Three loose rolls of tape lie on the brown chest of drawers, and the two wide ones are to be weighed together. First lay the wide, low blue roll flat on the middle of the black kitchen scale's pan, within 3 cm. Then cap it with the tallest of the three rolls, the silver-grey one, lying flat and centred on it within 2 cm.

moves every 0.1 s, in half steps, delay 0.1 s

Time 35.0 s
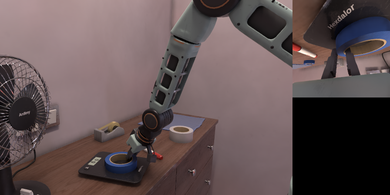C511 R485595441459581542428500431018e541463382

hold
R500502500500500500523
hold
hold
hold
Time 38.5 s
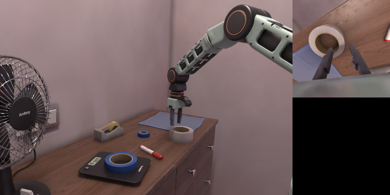C511 R537582498500600500428500431042e577475427

hold
R499498502
hold
hold
hold
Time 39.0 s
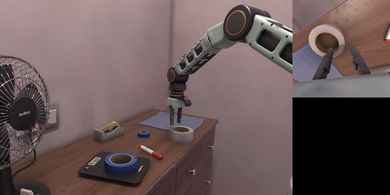C511 R536582499500600500428500431042e577475427

R501516498
R501534498
R501554498
R500560500
R500562500
R500560500
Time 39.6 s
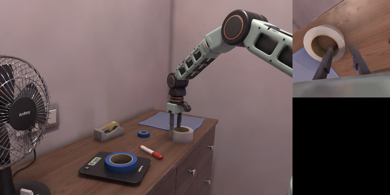C511 R537589499500600500428499431042e576478429

R500548500
R500536500
R500520500
hold
hold
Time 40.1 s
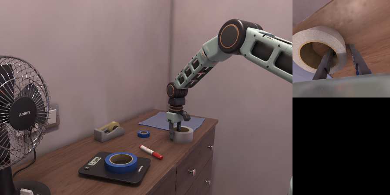C511 R536599499500600500428499431042e575484432

hold
R501498498500500500460
R501498498500500500460
R500498500500500500460
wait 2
R500498500500500500477
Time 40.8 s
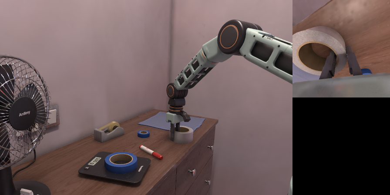C511 R536599499500600500428500431017e575484432

hold
R501498498
R501494498
R501472498
R499446497
R490412489
R476394471501500498500
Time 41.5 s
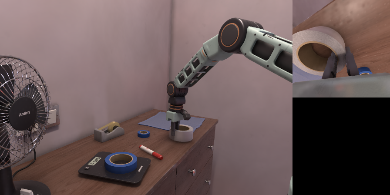C511 R536596499499600499428499431017e575482431

R455400447
R435420424
R420448408
R413468400
R410484397
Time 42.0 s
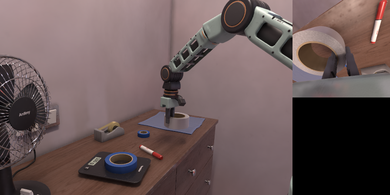C511 R527578487500600500428500431017e572468421

R408492396
R409498394
R411498395
R411498395
R408500396
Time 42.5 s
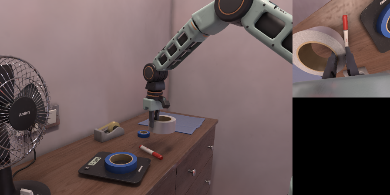C511 R510576467500600500427500431017e562463409

R407500393
R407500393
R407500393
R408504396
R414506398
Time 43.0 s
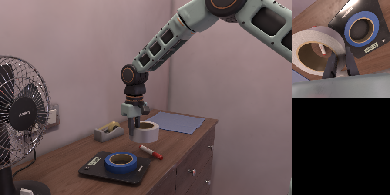C511 R488577442500600500428500431017e552463398

R420512408
R436520425
R455526447
R475522470
hold
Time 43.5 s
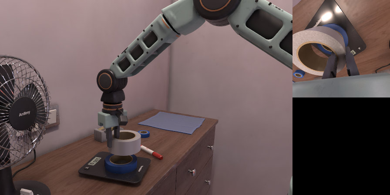C511 R473580424500600500428500431017e542466389

hold
hold
hold
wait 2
R503496499
hold
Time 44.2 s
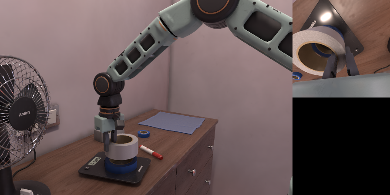C511 R471582422500600500428500431017e541468389

hold
hold
R501498498
hold
hold
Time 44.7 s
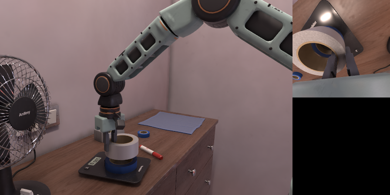C511 R472582422500600500428500431017e541467388

R500514504
R499528506
R499536506
R500530500
R501518498
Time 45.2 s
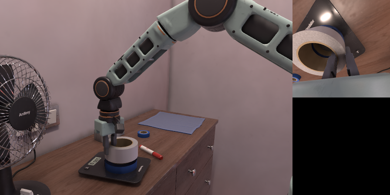C511 R471585423500600500428500431017e540470389

hold
hold
hold
hold
R501500498500500500540
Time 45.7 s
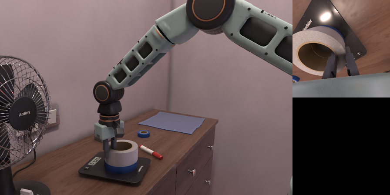C511 R471588423500600500428500431017e539471390

R501500498500500500540
R501500498500500500540
R500500500500500500540
R500500500500500500540
R500498500500500500534
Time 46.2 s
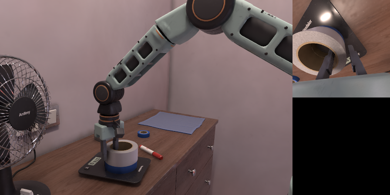C511 R471589423500600500428500431046e539471390

hold
hold
hold
hold
R500496500
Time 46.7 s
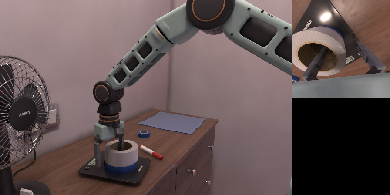C511 R471589423500600500428500431080e539471390

R503478499
R500458500
R500430500
R502406496
R510394494
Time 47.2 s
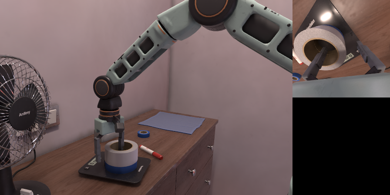C511 R471583423500600500428500431080e541468389

R522390486
R540398477
R552410472
R552428474
R544446479
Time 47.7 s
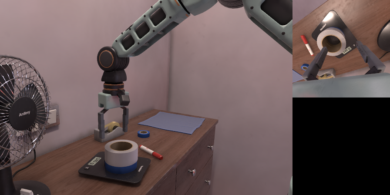C511 R476561420500600500428500431080e550455383

R528468487
hold
hold
hold
hold
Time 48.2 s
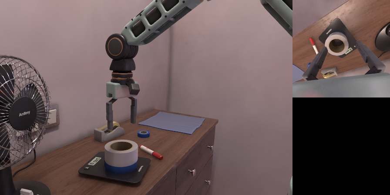C511 R482554417500600500428500431080e556448380

hold
hold
hold
hold
hold
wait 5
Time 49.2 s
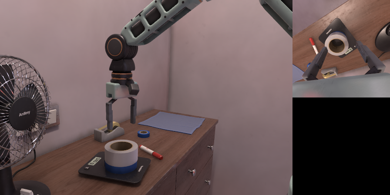C511 R482555417500600500428500431080e556448380

R500500500
R502500501
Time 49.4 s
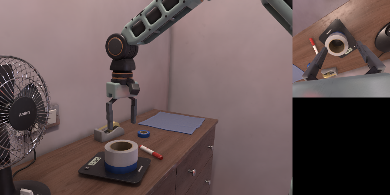C511 R482554417500600500428500431080e556448380

hold
R499500502
hold
R501498498
hold
R501498498
done
